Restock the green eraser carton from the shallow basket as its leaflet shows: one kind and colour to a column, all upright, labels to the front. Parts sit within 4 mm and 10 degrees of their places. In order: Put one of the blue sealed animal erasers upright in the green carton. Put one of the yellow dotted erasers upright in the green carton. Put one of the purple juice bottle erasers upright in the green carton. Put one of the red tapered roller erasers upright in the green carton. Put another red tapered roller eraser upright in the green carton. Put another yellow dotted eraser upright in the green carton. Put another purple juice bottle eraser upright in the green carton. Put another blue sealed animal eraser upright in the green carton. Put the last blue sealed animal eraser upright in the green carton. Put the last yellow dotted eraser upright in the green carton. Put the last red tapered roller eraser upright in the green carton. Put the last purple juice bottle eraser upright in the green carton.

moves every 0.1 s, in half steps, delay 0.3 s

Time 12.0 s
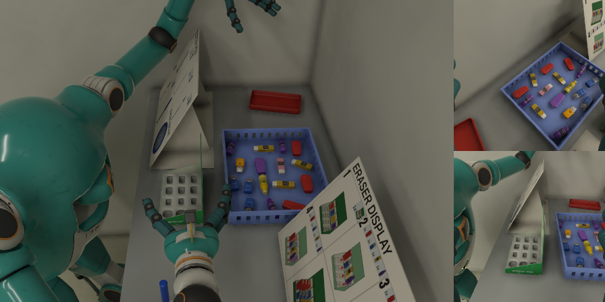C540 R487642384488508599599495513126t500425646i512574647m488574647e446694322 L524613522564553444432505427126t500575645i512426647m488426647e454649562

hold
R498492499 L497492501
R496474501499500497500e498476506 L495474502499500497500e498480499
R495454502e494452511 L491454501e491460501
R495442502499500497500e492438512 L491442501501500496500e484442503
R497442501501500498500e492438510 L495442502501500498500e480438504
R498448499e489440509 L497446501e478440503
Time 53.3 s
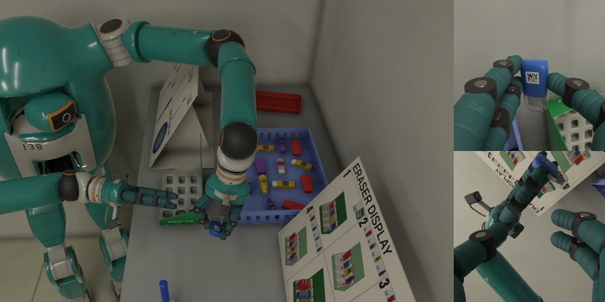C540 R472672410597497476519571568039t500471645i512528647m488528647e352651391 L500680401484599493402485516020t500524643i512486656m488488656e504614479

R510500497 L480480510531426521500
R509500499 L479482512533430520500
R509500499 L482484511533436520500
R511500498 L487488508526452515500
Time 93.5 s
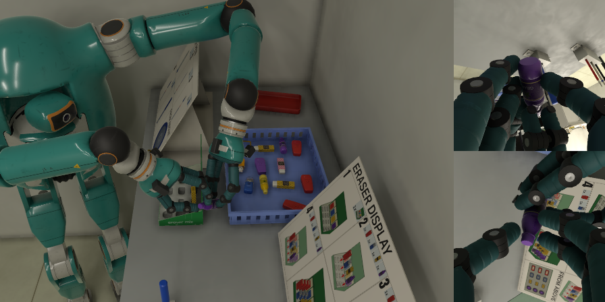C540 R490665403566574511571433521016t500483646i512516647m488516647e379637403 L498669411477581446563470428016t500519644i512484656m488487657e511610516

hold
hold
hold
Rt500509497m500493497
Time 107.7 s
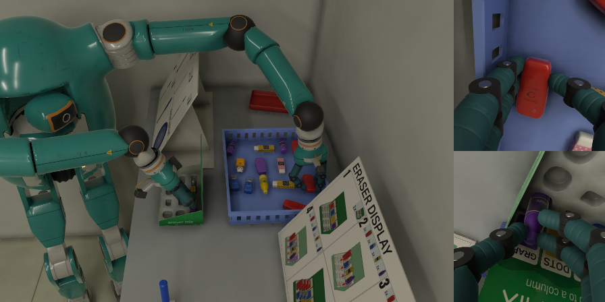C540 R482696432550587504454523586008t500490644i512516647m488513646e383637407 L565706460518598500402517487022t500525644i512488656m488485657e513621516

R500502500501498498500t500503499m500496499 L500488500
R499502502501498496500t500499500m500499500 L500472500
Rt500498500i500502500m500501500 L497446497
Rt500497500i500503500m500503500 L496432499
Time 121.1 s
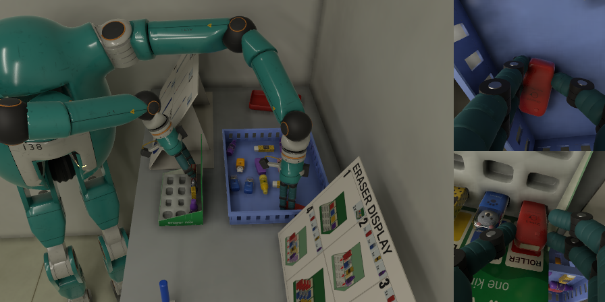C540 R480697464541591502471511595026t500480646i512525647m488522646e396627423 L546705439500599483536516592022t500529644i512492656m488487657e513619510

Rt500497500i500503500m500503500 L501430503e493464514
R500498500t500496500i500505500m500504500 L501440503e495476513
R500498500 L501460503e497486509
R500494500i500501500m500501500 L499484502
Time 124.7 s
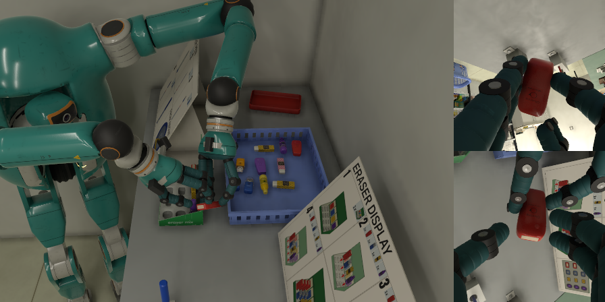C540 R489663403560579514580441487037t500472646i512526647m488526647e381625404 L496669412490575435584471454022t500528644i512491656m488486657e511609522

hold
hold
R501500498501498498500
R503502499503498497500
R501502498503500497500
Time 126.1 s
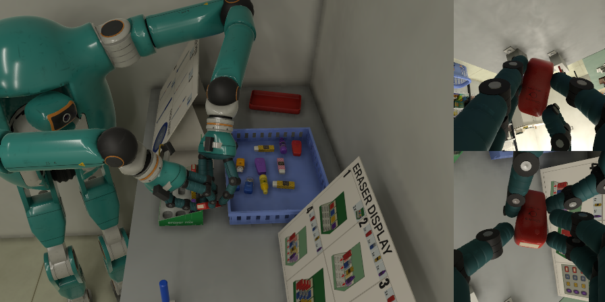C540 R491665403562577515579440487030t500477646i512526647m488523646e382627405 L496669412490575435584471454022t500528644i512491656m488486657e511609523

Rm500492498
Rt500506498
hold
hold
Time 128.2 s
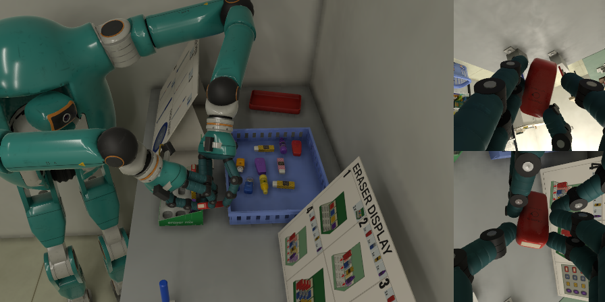C540 R491665403562577515579440487026t500480646i512526647m488522646e382627405 L496669412490575435584471454032t500538645i512490656m488489656e511609523

R479470548475470492500 L523502586517516487500t500498500
R476470570464456488500e475474481 L535516603525524481500t500498499
R470476583456448487500 L540522611530530481500t500498499
R458486587452444486500 L544526612534532480500t500498499
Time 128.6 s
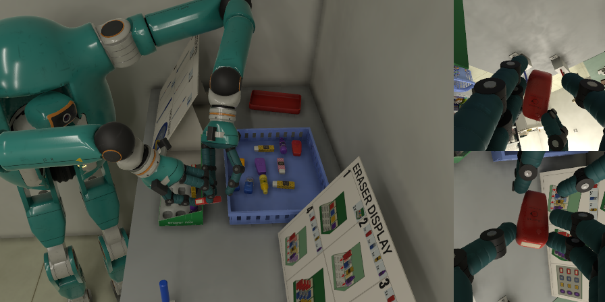C540 R490662406562577515578438495026t500480646i512526647m488522646e380626403 L498667421490578438582470450031t500539645i512490656m488490656e509607531

R449500586452442486500 L544530612536534483500
R444510582452442486500 L544530612535536484500
R443522580450444485500e475484485 L544530612534536486500
R444534578450444485500e484486490 L544530612534536486500
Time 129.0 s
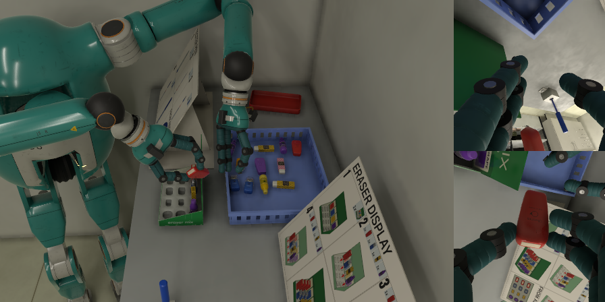C540 R483657423564576514565437542026t500480646i512526647m488522646e373621399 L507672445492590457565472429029t500536644i512490656m488490656e504605543

R451546576449444487500 L546528613535536489500
R458558572449444487500 L546528613536538493500
R470564570449444487500 L544530612535538495500e492502516
R479570567451448488500 L541532609533536496500e494504513
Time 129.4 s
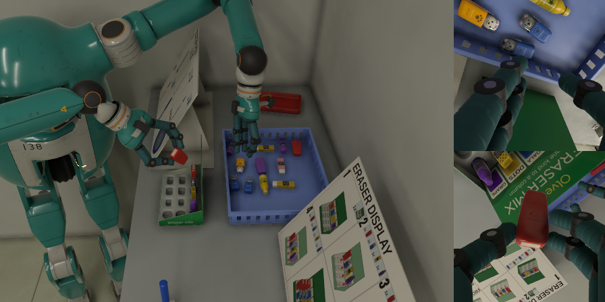C540 R471662440567573513532457584026t500480646i512526647m488522646e368618395 L517679470495598482540486410028t500536644i512490656m488490656e501603550

R493574557460458486500 L535534588528530499500
R507578542473468487500 L527538568523522500500
R515568524487482487500 L517532537513512500500
R518556510497494490500 L506524513504506499500
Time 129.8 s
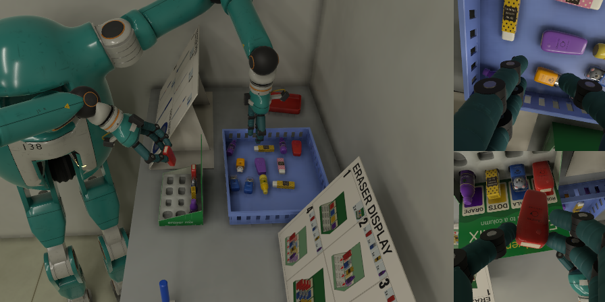C540 R465675455568572512490492599026t500480646i512526647m488522646e372620398 L527685494498600509514509401028t500536644i512490656m488490656e499603554

R513538505 L501512503
R506520500
R502508501
hold
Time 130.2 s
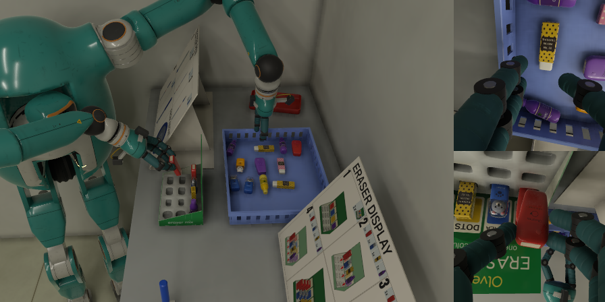C540 R467690462572567514475506597026t500480646i512526647m488522646e377631401 L531692504499598519503519402028t500536644i512490656m488490656e499604553

hold
hold
Lt500494500
hold
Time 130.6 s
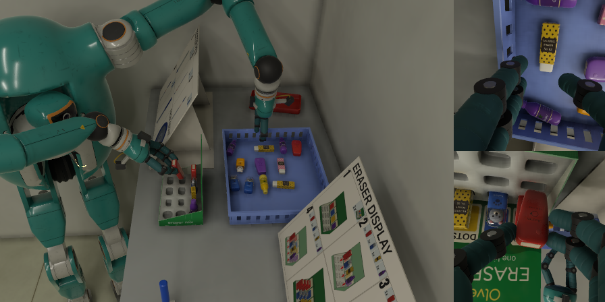C540 R468693462573567514475507597026t500480646i512526647m488522646e377634401 L531692504500598519503519402028t500536644i512490656m488490656e499604553

hold
hold
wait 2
Lt500499499
hold
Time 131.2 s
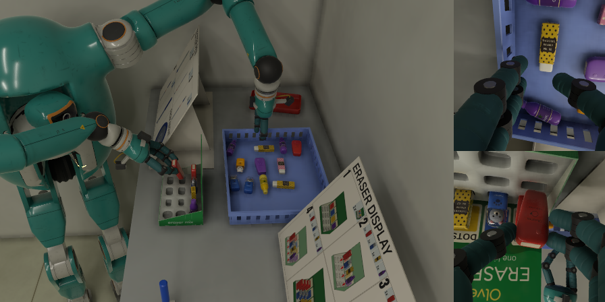C540 R468693462573567514476506597026t500480646i512526647m488522646e377634401 L531692504500598519503519402021t500529643i512490656m488490656e499604553

hold
R503506497501496498500 L501504498501496503500
R504514495501494496500 L501510496502492505500
R504514495 L502522494504488508500
R500508500 L501532496504488508500t500501501
R497506501 L503538499501492504500
R496506501 L500538500
R496504501497500501500 L499532502500500500500
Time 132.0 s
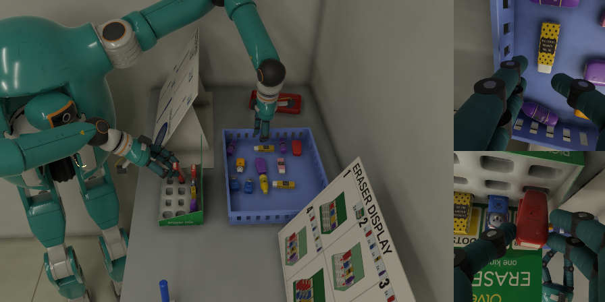C540 R469695461573566516473506596026t500480646i512526647m488522646e376636401 L531695503495598521507521403021t500529643i512490656m488490656e501605550

R497502501496500505500 L500522500
R505500504495502513500 L500516500
R513500505491502520500 L500514500
R517500506489502526500 L500512500t500499499
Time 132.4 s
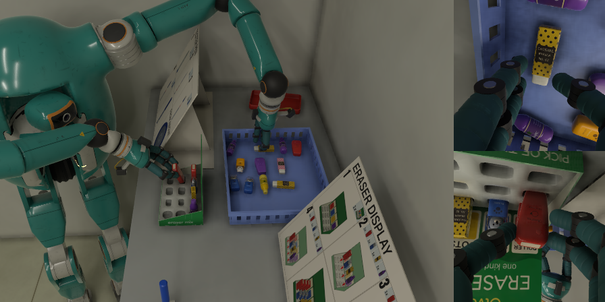C540 R468696461573566516473507596026t500480646i512526647m488522646e376636401 L531703503492597521510522403022t500530644i512490656m488490656e504607546

R517502506489502526500 L500508500
R515506505490502524500
R511508504491502520500
R508506503494500513500
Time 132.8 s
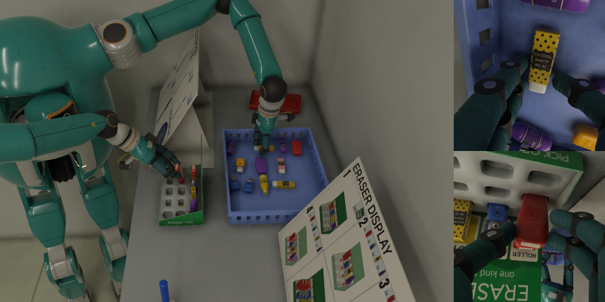C540 R470696462564576511473508596026t500480646i512526647m488522646e383627406 L531706503492597521510522403022t500530644i512490656m488490656e505608545

hold
R501502498
Lt500501501
Lt500495501
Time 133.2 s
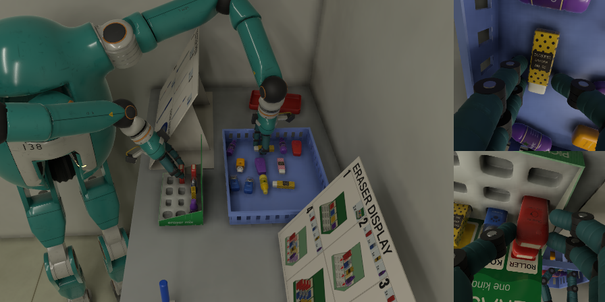C540 R472697463553585506473510596026t500481646i512526647m488522646e390621414 L531706503492597522510522403022t500529643i512490656m488490656e505608545

Lt500497502
Lt500494500
Lt500493499
Lt500492499
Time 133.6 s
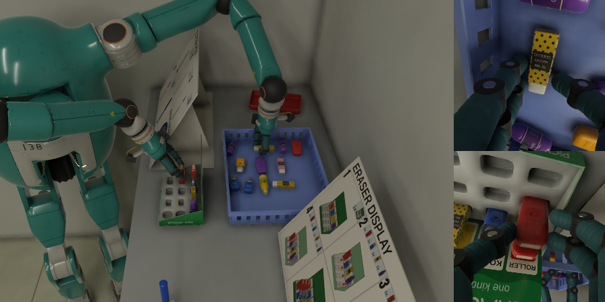C540 R473697463552585506472510596026t500481646i512526647m488522646e390621414 L531706503493597522510522403021t500528644i512490656m488490656e505608545

Lt500491498
Lt500491498i500501500
Lt500491497
Lt500491497i500504499
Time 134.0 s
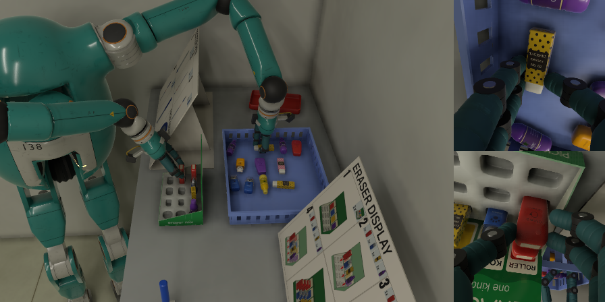C540 R473697463552585506472510596025t500481646i512526647m488522646e390621414 L531706503493597522510522403015t500521644i512490656m488489656e505608545

Lt500491497m500499500
Li500505499
Lt500492497m500501500
hold
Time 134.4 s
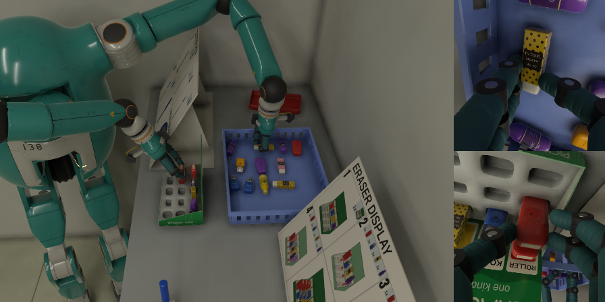C540 R473697463552585506472510596026t500481646i512526647m488522646e390621414 L531706503492597521510522403013t500516643i512487657m488486657e505608545

Rt500504499m500494499 L499500504
Rt500501500m500498500 L499488502
R501502503501498498500t500499500i500501500m500501500 L501472498
Rt500498500i500503500m500502500 L502448494
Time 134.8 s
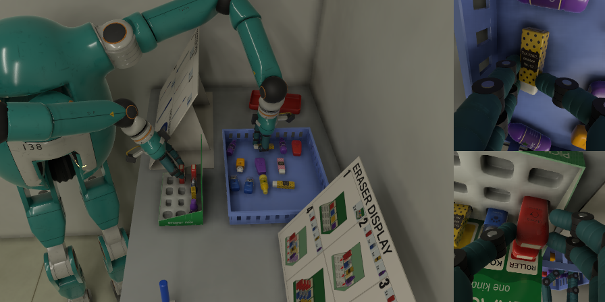C540 R473697463552585506472510596026t500481646i512526647m488522646e390621414 L531706503492597521510522403012t500514642i512485657m488484657e505608545

Rt500497500i500504500m500503500 L500432494
R500498500t500497500i500502500m500503500 L499440496
Rt500496500i500499500m500502500 L501460496
R500492500t500495500i500497500m500499500 L501482498
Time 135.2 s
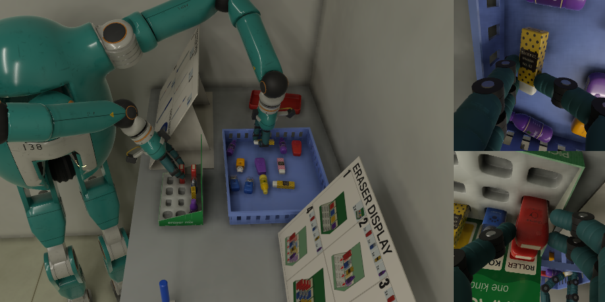C540 R473698463552585507472510595029t500479646i512527647m488524646e390621414 L531700503492597521510522403012t500513641i512484657m488483657e503606547

R501482498m500499500
R498472495
R494464492
R489464490m500501500e487468489
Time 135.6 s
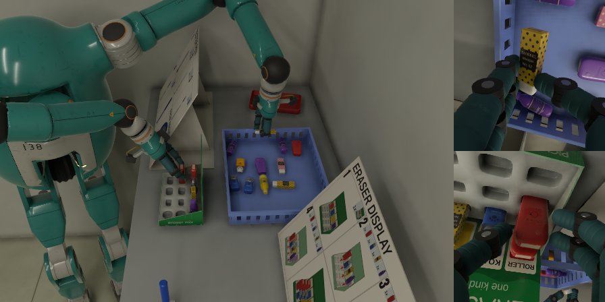C540 R473697463552585507472510595035t500475646i512528647m488526646e389621414 L531690502492597521510522403012t500513641i512484657m488483657e501604550

R484470490
R487482495
hold
hold
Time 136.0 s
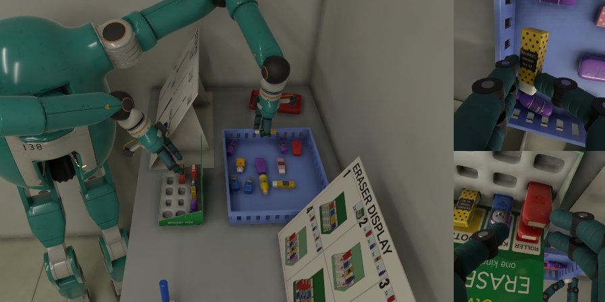C540 R471690462553585506472510595036t500472646i512526647m488526646e387616412 L531690502492597521510522403012t500513641i512484657m488483657e501604550

hold
R495494496503504499500t500503499i500499500m500499500 L498490493498504499500
R489486488509508499500t500507498i500496499m500497499 L493478483496512501500
R489480469522520499500t500502499i500499500m500499500 L483468458489530501500
R494476449537534498500t500504499i500496499m500497500 L473462432482548498500
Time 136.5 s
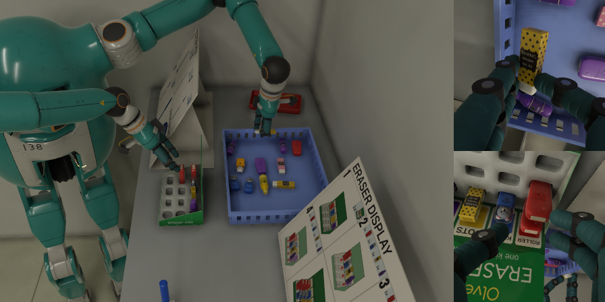C540 R470687461553585507472510595037t500472646i512526647m488526646e386613411 L531690502492597521510522403012t500513641i512484657m488483657e501604549

R500476432552546497500t500498501i500500501m500499501 L464460407477564494500
R507480422560552497500 L461460398475574492500
R511482419563554500500 L460462393476578490500
R511480419564552503500 L458464393479578487500
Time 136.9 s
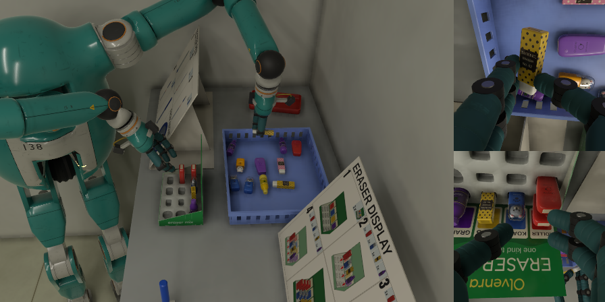C540 R468683455555583511487495599030t500477645i512524646m488525646e379615404 L528684493497599514489514402012t500513641i512484657m488483657e501604550

R511480419566548505500 L458466393481578483500
R513482420567546508500 L458466393482578479500
R513482420568546511500e467546486 L456470392484576473500
R510482421569544513500e473544493 L456474392487574470500e521500439
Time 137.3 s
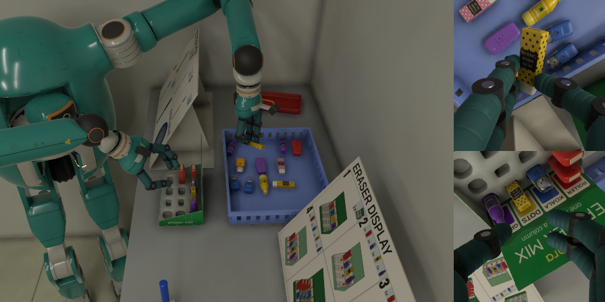C540 R469679438563574525524451584032t500475646i512524647m488524647e366626393 L519676470508600496437502422012t500513641i512484657m488483657e503604546

R511482419571540516500e484546499 L455480390488574466500
R511484419572536518500e496542505 L453486389491572463500
R512484422571534520500 L450500392495570460500
R514480422571532522500 L449506394493568458500
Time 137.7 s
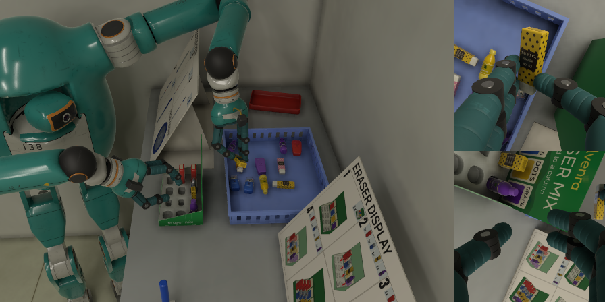C540 R471675423568564536548424544032t500475646i512524647m488524647e358637390 L511670450518596479408508462012t500513641i512484657m488483657e507605534

R513484424570530524500 L450518398496566456500
R514486433566526524500 L453524408498560457500
R519494456550518519500 L464522431497544465500
R525502481530510512500 L478514459497526478500
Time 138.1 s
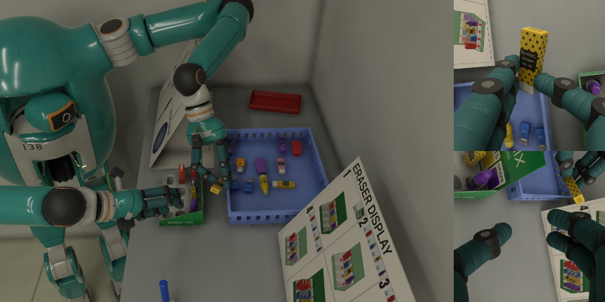C540 R474670403572548550564427478032t500475646i512524647m488524647e359644392 L499668423529586458410539519012t500513641i512484657m488483657e510607515

R528510505513506506500 L491508482499512489500
R528512518504502501500
R522512516
R516508510
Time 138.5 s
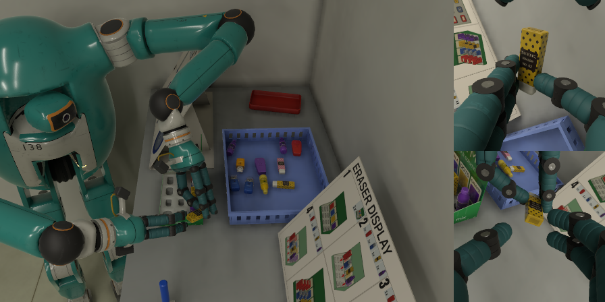C540 R478668393573538557567451445032t500475646i512524647m488524647e370644398 L491672407534577446434560545012t500513641i512484657m488483657e510611500

R507504504
hold
hold
R504504501503502503500t500503500i500496500m500497500
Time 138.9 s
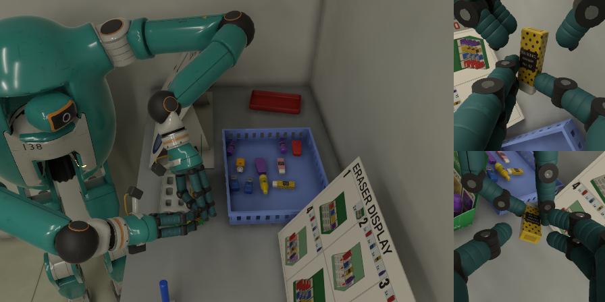C540 R482671397574537557567452443032t500475646i512524647m488524647e376644402 L491672406534577446436561546012t500513641i512484657m488483657e510612500

R506504502506502506500t500504499i500496499m500497499
R505502504t500503500m500497500 L500500500
R502500501502500501500t500503499i500497499m500497499
R500500500502500501500t500499500i500500501m500501500
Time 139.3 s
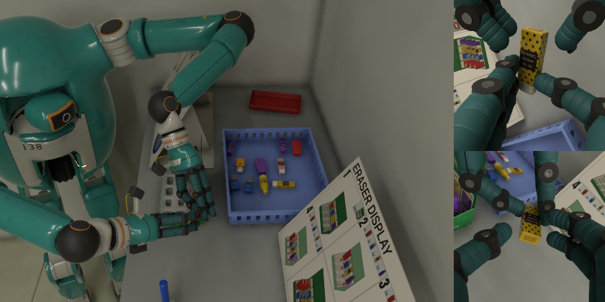C540 R483671397574537556567453443031t500476646i512524647m488523647e376645402 L490672406534577446435561546012t500513641i512484657m488483657e510612500

Rt500499500i500500501m500500501
Ri500501500
Rt500503502m500497501
Rt500507499m500493498
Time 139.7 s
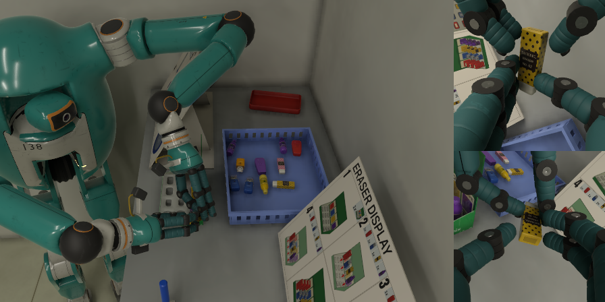C540 R483671397573537557568456441024t500479645i512520646m488520646e378644404 L491672406534577446435561546012t500513641i512484657m488483657e510612500

Rt500508499m500493498
Rt500509497m500493497
Rt500508498m500493497
Rt500508498
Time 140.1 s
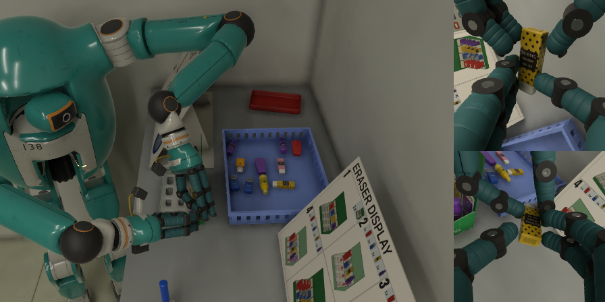C540 R483671397573537557568456441021t500481646i512521647m488518647e378644404 L491672406534577446435561546012t500513641i512484657m488483657e510612500

Rt500507498
Rt500506498
Rm500492497
hold
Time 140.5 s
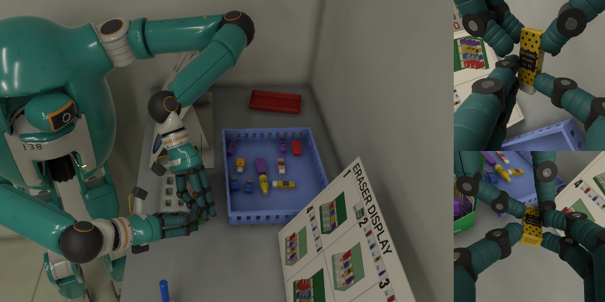C540 R483671397573537557568456441015t500486645i512521646m488517646e378644404 L491672406534577446435561546012t500512641i512484657m488483657e510612500

hold
hold
R501500498
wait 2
R501500498 Lt500505500i500501500m500499500
Li500501500m500499500
Li500501500
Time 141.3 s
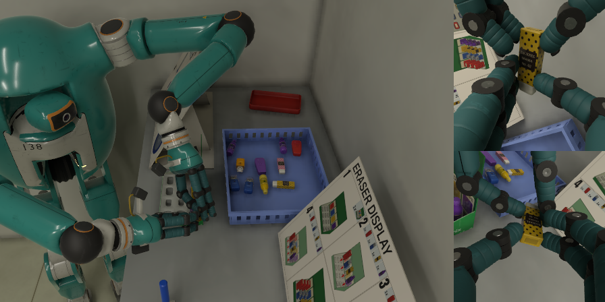C540 R484671397573537557568456441015t500486645i512521646m488517646e378644404 L491672406534577446435561546012t500512641i512483657m488483657e510612500

Lt500505500i500501500m500499500
Lt500506501
Lt500507501
Lt500506501
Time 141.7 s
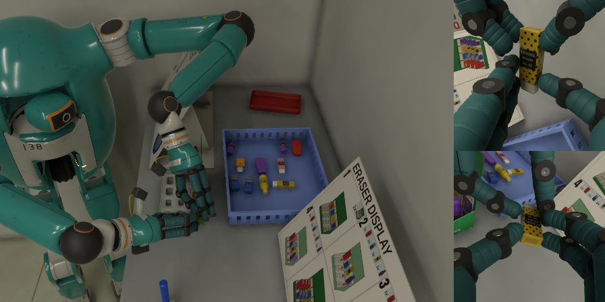C540 R484671397573537557568456441015t500486645i512521646m488517646e379643404 L491672406534577446435561546016t500517641i512483657m488484657e510612500

hold
hold
L502490505
R497498497498500499500 L507480511
